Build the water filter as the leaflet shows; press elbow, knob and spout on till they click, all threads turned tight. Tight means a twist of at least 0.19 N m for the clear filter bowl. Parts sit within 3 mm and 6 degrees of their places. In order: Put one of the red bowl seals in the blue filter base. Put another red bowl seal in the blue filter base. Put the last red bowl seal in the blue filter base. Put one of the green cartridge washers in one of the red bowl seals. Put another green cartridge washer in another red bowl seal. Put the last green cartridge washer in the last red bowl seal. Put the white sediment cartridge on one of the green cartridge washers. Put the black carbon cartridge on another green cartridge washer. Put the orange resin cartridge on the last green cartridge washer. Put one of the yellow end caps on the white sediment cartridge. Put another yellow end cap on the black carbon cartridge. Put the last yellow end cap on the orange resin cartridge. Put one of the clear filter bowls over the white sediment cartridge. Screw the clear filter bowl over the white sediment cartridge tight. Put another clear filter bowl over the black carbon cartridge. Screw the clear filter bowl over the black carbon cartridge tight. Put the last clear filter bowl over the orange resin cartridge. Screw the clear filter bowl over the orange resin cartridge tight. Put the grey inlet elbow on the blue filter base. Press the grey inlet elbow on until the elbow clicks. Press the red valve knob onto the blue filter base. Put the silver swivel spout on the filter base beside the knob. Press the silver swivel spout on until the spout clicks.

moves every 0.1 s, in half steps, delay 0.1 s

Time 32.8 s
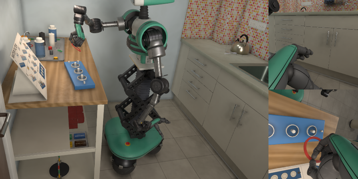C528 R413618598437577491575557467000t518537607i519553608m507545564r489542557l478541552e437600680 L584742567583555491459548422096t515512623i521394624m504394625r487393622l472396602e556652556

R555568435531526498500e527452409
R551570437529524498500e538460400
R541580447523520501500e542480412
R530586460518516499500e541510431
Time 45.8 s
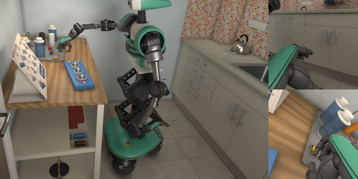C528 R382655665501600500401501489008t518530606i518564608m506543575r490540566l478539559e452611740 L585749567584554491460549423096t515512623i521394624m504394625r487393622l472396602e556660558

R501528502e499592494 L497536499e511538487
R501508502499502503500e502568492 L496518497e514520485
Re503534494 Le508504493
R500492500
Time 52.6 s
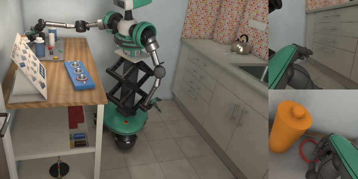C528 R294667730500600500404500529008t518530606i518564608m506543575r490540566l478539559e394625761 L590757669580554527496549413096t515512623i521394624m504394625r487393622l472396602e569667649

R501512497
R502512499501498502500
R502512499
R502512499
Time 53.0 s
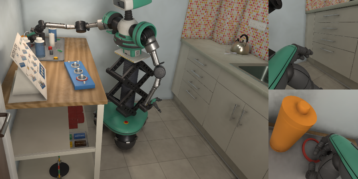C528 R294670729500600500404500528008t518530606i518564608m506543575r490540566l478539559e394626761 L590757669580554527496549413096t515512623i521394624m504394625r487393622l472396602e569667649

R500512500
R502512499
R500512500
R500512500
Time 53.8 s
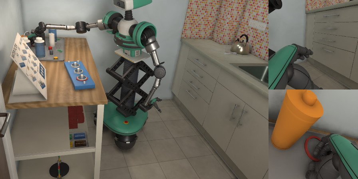C528 R294673729499600500404499528008t518530606i518564607m506543575r490540566l478539559e394627760 L590757670580554527496549413096t515512623i521394624m504394625r487393622l472396602e569667649

hold
R502500499
hold
Rt500501500i500500501
Rt500505500i500496500
R500502500i500495500
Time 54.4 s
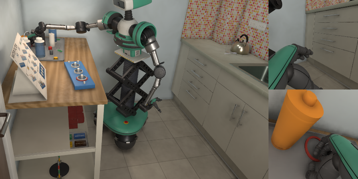C528 R294673729499600500404499528008t518530606i518564607m506543575r490540566l478539559e394627761 L590757669580554527496549413096t515512623i521394624m504394625r487393622l472396602e569667649

Ri500495500
Ri501496500
Rt500501500i501496500
Rt500501500i501496500
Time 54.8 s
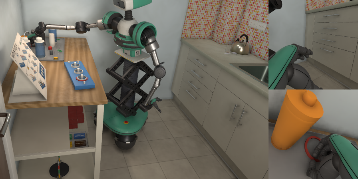C528 R294673729499600500404499528000t518535606i519558607m506543575r490540566l478539559e394627761 L590757669580554527496549413096t515512623i521394624m504394625r487393622l472396602e569667649

Rt500502500i500496501
Rt500503500i500496501
Rt500503500i500496500
Rt500500499i500499499
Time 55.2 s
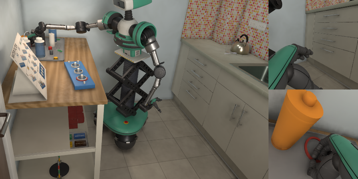C528 R294673729499600500404499528000t518537607i519554608m506543575r490540566l478539559e394627761 L590757669580554527496549413096t515512623i521394624m504394625r487393622l472396602e569667649

Rt500502498i500497498m500500497r500500498l501500498
Rr500500497
Rt501504498i501496498m500500497l501500497
Rm500500497r500500497
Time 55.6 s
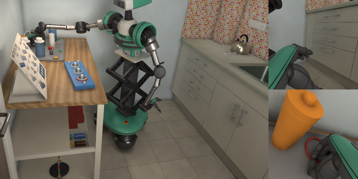C528 R294673729499600500404499528000t517537606i519554607m506543572r490540565l479539558e394627761 L590757669580554527496549413096t515512623i521394624m504394625r487393622l472396602e569667649

Rm500500497r500500497l500500498
Rt500503499m500500497r500500497l500500498
Rm500500497r500500497l500500498
hold
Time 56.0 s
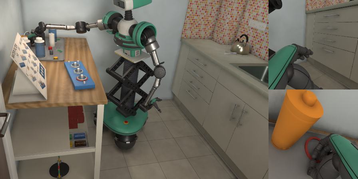C528 R294673729499600500404499528000t518537606i519554607m506543568r490540561l479539555e394627761 L590757670580554527496549413096t515512623i521394624m504394625r487393622l472396602e569667649

Rm500500497r500501498l500501498
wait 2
R499494498m500501499r499501499l500501499
R499484498
R500464500
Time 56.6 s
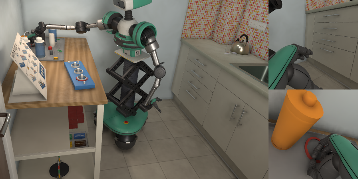C528 R294672729500600500404500528000t518537606i519553608m506544565r490541558l478541552e394627760 L590757670580554527496549413096t515512623i521394624m504394625r487393622l472396602e569667649

R500444500
R500416500
R500394500
R505382497
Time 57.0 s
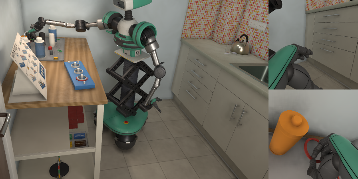C528 R294660728499600500404499528000t518537606i519553608m506544564r490542558l478541552e393624761 L590757669580554527496549413096t515512623i521394624m504394625r487393622l472396602e569667649

R517390490502498499500
R543418474503486496500
R567450460505474493500
R589480450507466492500e508504543
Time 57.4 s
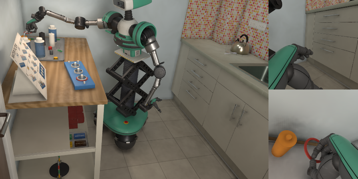C528 R298642726500600501403500525000t518537606i519553608m506544564r490542558l478541552e392618761 L590757669580554527496549413096t515512623i521394624m504394625r487393622l472396602e569667649

R598494445508464491500
R603500442508464491500
R604500439506464490500
R604502439506464490500
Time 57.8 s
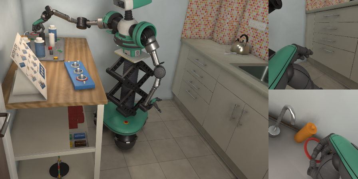C528 R319639714505600508400505499000t518537606i519553608m506544564r490542558l478541552e394619769 L590757670580554527496549413096t515512623i521394624m504394625r487393622l472396602e569667649

R603502438506464490500
R604502439508464489500
R603500438508464489500
R603500438508464489500e496504484
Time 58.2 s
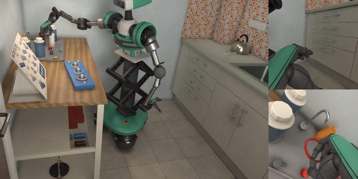C528 R340639703508599514404511475000t518537606i519553608m506544564r490542558l478541552e395621771 L590757670580554527496549413096t515512623i521394624m504394625r487393622l472396602e569667649

R602500433507464492500
R599500431507464492500
R597500427508464489500
R592500423508462489500
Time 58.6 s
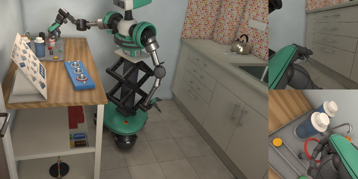C528 R359639690509597522414518453000t518537606i519553608m506544564r490542558l478541552e394623766 L590757669580554527496549413096t515512623i521394624m504394625r487393622l472396602e569667648

R590500419507462492500e491496436
R587500414507462492500e490482434
R582498413508462491500e490470430
R577500408508462491500e495478418
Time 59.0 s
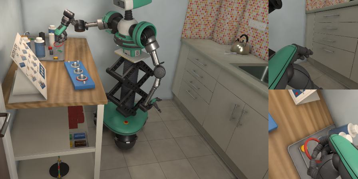C528 R377639674508595529430526434000t518537606i519553608m506544564r490542558l478541552e392622754 L590757669580554527496549413096t515512623i521394624m504394625r487393622l472396602e569667649

R575500405507462492500e500476415
R571500402507464492500e507474411
R569498403507464492500e516476406
R569500402507464492500e525484401
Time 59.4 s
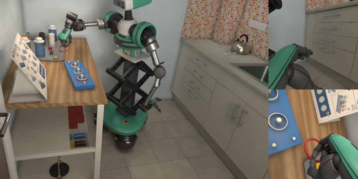C528 R391639655505593537451535420000t518537606i519553608m506544564r490542558l478541552e392617737 L590757669580554527496549413096t515512623i521394624m504394625r487393622l472396602e569667649

R569502402507462492500
R567500403507462492500
R569500403507462492500e548470406
R569500403507464492500e555458410
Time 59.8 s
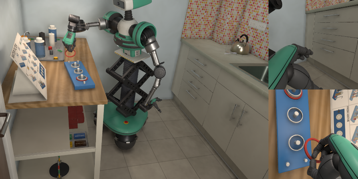C528 R404639635501590543476542412000t518537606i519553608m506544564r490542558l478541552e399614716 L590757669580554527496549413096t515512623i521394624m504394625r487393622l472396602e569667648

R567502407505464493500e564462411
R559522416505468493500e568480420
R549540431503472494500e560484439
R528556459503484496500e534494467
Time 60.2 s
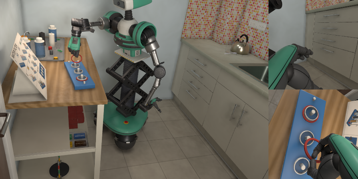C528 R417641617495588547500547412000t518537606i519553608m506544564r490542558l478541552e411607698 L590757669580554527496549413096t515512623i521394624m504394625r487393622l472396602e569667649

R511552482e508500493
R499536498
R498514501
hold
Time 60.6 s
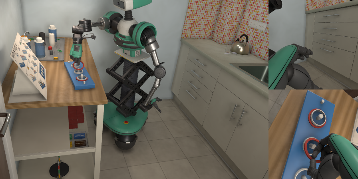C528 R419650613494588547504548412000t518537606i519553608m506544564r490542558l478541552e416606694 L590757669580554527496549413096t515512623i521394624m504394625r487393622l472396602e569667648

hold
R498508497485500497500
R499516494470502492500
R499522494465502490500
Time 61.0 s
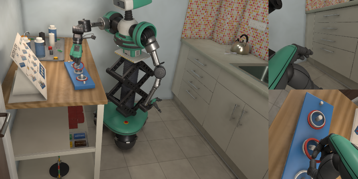C528 R419651612495591542505542409000t518537606i519553608m506544564r490542558l478541552e414607695 L590757669580554527496549413096t515512623i521394624m504394625r487393622l472396602e569667648

R500524496471502493500
R500528496484500495500
R501530497
R501520502
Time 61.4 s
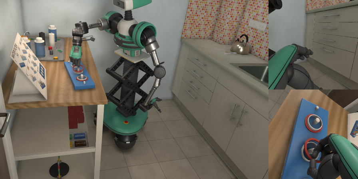C528 R419657611499597526506526404000t518537606i519553608m506544564r490542558l478541552e407614703 L590757670580554527496549413096t515512623i521394624m504394625r487393622l472396602e569667648

R499508507
hold
hold
hold
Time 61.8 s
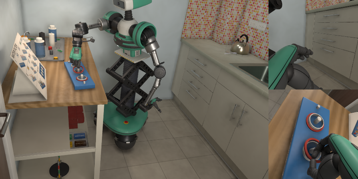C528 R419658611499597526506526404000t518537606i519553608m506544564r490542558l478541552e407616704 L590757669580554527496549413096t515512623i521394624m504394625r487393622l472396602e569667648

Rt500502500
R499502503t500501500i500499499
Rt500499500i500501500
Ri500502500
Rt500497500i500503500
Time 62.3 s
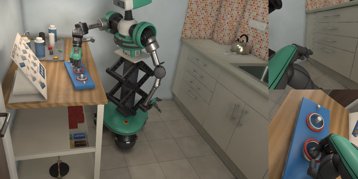C528 R419658612499597526506526404000t518537606i519554607m506544564r490542558l478541552e407616704 L590757669580554527496549413096t515512623i521394624m504394625r487393622l472396602e569667648

Rt500497500i500504501
Rt500497500i499505501
Rt500499500i499505501
Ri499505501
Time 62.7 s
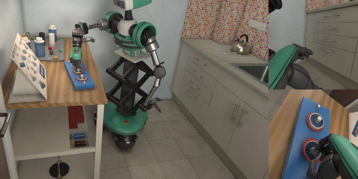C528 R419658612499597526506526404001t518534606i519556607m506544564r490542558l478541552e406616705 L590757670580554527496549413096t515512623i521394624m504394625r487393622l472396602e569667648

hold
R500498500
R500474500i500503502
R499450498
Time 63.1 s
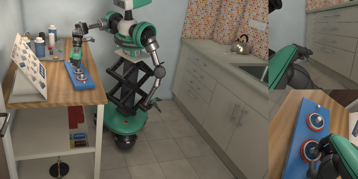C528 R419658612499597526506526404003t518534606i519559607m506544564r490542558l478541552e406616705 L590757670580554527496549413096t515512623i521394624m504394625r487393622l472396602e569667648

R499454498i500501500m500499503r500500502l500500502
Rm500499506l501498503
R501498502m500500506r500499506l501498503
Rm500500506l500499502
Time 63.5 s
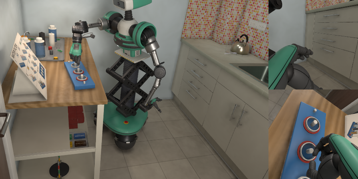C528 R419651612499597526506526404003t518534606i519561608m506543569r490541560l478540554e407613704 L590757669580554527496549413096t515512623i521394624m504394625r487393622l472396602e569667648

Rr500499505l500500502
Rm500500503r500500502l500500502
R500494500t500497500i499503500r500500502
R500476500l501500502e498482501
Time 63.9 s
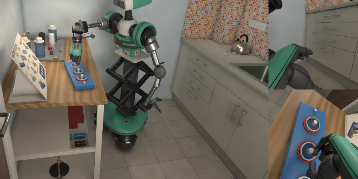C528 R419651612499596526506526404004t518533606i519561608m506543573r490540565l478539557e407613704 L590757669580554527496549413096t515512623i521394624m504394625r487393622l472396602e569667648

R500456500
R501462502
R501484502l500500501
hold
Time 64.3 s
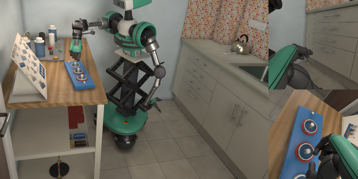C528 R419645612499597526506526404008t518531606i518564608m506544574r490540566l479539559e407609703 L590757669580554527496549413096t515512623i521394624m504394625r487393622l472396602e569667648

hold
hold
B500499501
B497495509
B492487525
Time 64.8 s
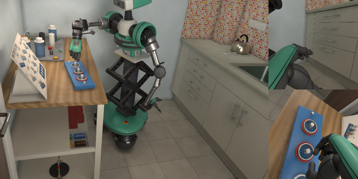C528 R419645612499596526506526404008t518531606i518564608m506544574r490540566l478539559e406609703 L590757670580554527496549413096t515512623i521394624m504394625r487393622l472396602e569667649

B486478544
B482470559
B479465568
B478463571
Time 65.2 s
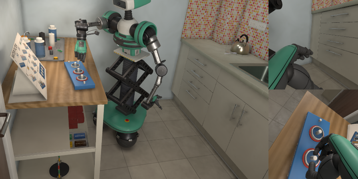C528 R429645611497596526516526405008t518531606i518564608m506544574r490540566l478539559e407609701 L593757687576554535505549413096t515512623i521394624m504394625r487393622l472396602e575667664

B479465568
B482469560
B486476547
B491485529
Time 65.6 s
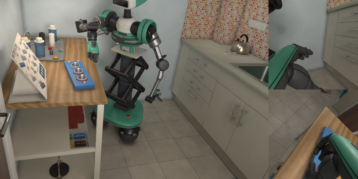C528 R447645615492597525533526409008t518531606i518564608m506544574r490540566l478539559e409609698 L594757719568555548521548415096t515512623i521394624m504394625r487393622l472396602e580667693

hold
hold
hold
hold
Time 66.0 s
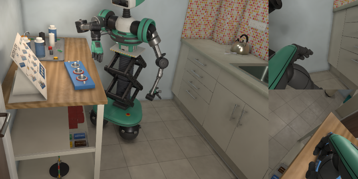C528 R452645616490597524538526411008t518531606i518564608m506544574r490540566l478539559e409609697 L593757727566554552526548416096t515512623i521394624m504394625r487393622l472396602e581667701

hold
R499452503
R500406500
R502376499
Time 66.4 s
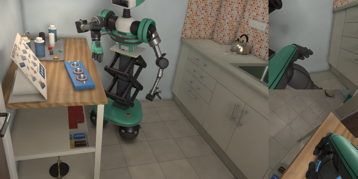C528 R452643616491596525538526411008t518531606i518564608m506544574r490540566l478539559e409608697 L593757727566554552526549416096t515512623i521394624m504394625r487393622l472396602e581667701

R501388502
R499426503
R498470501
hold
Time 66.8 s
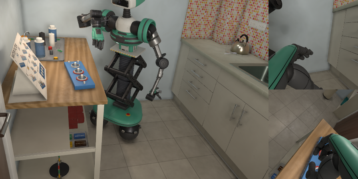C528 R452621615491597524538526411008t518531606i518564608m506544574r490540566l478539559e413597695 L593757727566554552526549416096t515512623i521394624m504394625r487393622l472396602e581667701

hold
hold
R500504500 L501502502
R500516500e501528493 L501512502e500514500
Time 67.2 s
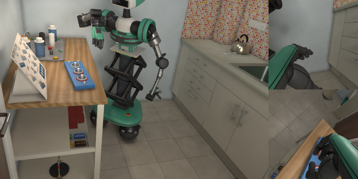C528 R452621615491597524538526411008t518531606i518564608m506544574r490540566l478539559e413597695 L593757727566554552526549416096t515512623i521394624m504394625r487393622l472396602e581667701

R499534498502500499500e499558487 L501526502502500499500e502528499
R498552497e498582480 L502542503e504544495
R497558495e495588480 L501552502e498550492
R499558498e494586481 L501556502e492552491
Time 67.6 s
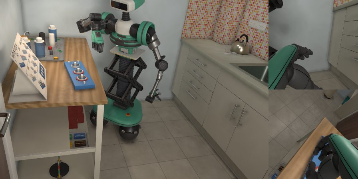C528 R451629615491596525538526411008t518531606i518564608m506544574r490540566l478539559e413607693 L593763728566553552526549417096t515512623i521394624m504394625r487393622l472396602e580672700

R501550502502500499500e495576482 L500550500e498548492
R501544502e495570482 L503544501500500500500e505544493
R500542500e494568481 L502542499e508542493
R500546500e494570481 L500544500e505546493
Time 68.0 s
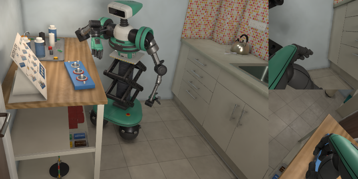C528 R451638615491596526538527412008t518531606i518564608m506544574r490540566l478539559e412623689 L593772728566553553526549417096t515512623i521394624m504394625r487393622l472396602e580682698

R500544500e494568481 L500544500e507544492
R501542502e495568480 L500544500e507544492
R501540502e495568480 L500544500e507544492
R499538503e497568479 L499544498e508544489
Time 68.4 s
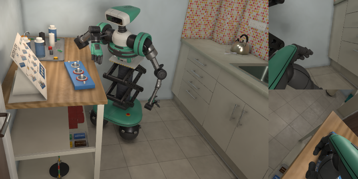C528 R451649615491596526538527412008t518531606i518564608m506544574r490540566l478539559e410637685 L593782728566553553526549417096t515512623i521394624m504394625r487393622l472396602e581691697

R501532502498500501500e501566477 L498542497498500501500e512540489
R502520503e504558475 L497532495e521532488
R503506505e505536481 L498518497498500501500e517518490
R502496503e507512492 L499504498
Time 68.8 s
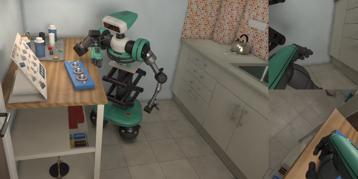C528 R452655615491596525538526411008t518531606i518564608m506544574r490540566l478539559e410650681 L593790727566554552526549417096t515512623i521394624m504394625r487393622l472396602e583699695

L499500498
hold
hold
hold
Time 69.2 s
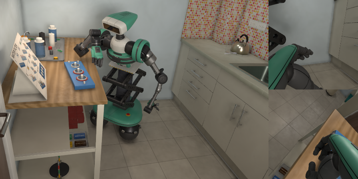C528 R452654616490596524538526411008t518531606i518564608m506544574r490540566l478539559e411652680 L593790727566554552526549416096t515512623i521394624m504394625r487393622l472396602e584700694

Re492496502
R501500502498500501500e474474510
Re457450517
Re454434524
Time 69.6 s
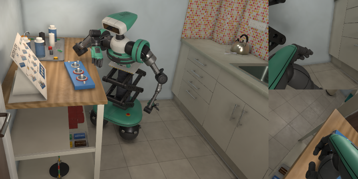C528 R452654615490596524538526411008t518531606i518564608m506544574r490540566l478539559e409650680 L593790727566554552526549417096t515512623i521394624m504394625r487393622l472396602e584700694

Re459430525
R499500498e468426525
Re477424524
R500500500500500500500e485422527
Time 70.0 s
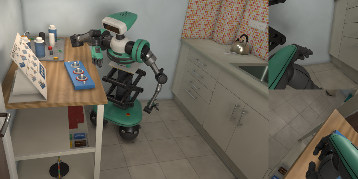C528 R452654615490596524538526411008t518531606i518564608m506544574r490540566l478539559e401636685 L593790727566554552526549417096t515512623i521394624m504394625r487393622l472396602e584700694

R500498500e492422530 L500498500
Re498424529
R498502501e508422530
Re515428526
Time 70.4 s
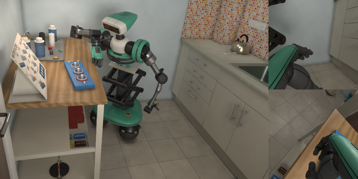C528 R452654615490596524538526411008t518531606i518564608m506544574r490540566l478539559e399620691 L593790727566554552526549417096t515512623i521394624m504394625r487393622l472396602e584700694

R498500501500500500500e524430526
R500500500e531432526
Re536434528
R500500500e537446521
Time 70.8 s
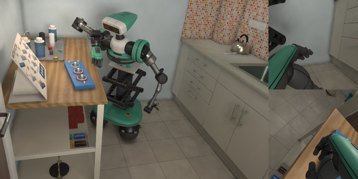C528 R452654615491596525538526411008t518531606i518564608m506544574r490540566l478539559e404606696 L593790727566554552526549417096t515512623i521394624m504394625r487393622l472396602e584700694

Re523470512
hold
hold
hold
